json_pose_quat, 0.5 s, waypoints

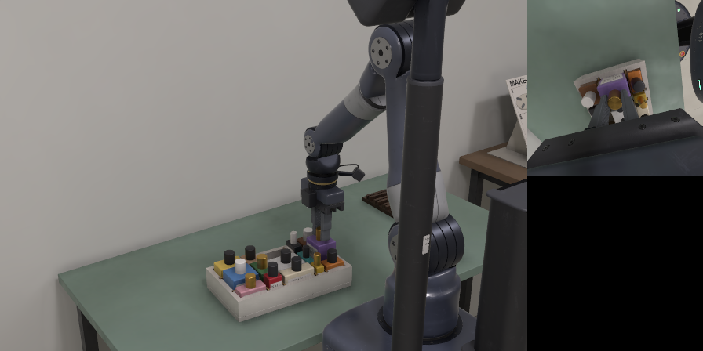R 386 -2 116, 0 1 -100, -100 7 0, 23. Base. Camera -799 908 899, 77 -49 -39, -55 -84 -2
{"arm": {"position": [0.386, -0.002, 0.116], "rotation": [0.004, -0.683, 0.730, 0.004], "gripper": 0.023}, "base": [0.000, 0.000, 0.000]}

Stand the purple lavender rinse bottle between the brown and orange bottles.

{"arm": {"position": [0.386, -0.002, 0.103], "rotation": [0.003, -0.685, 0.729, 0.003], "gripper": 0.000}, "base": [0.000, 0.000, 0.001]}
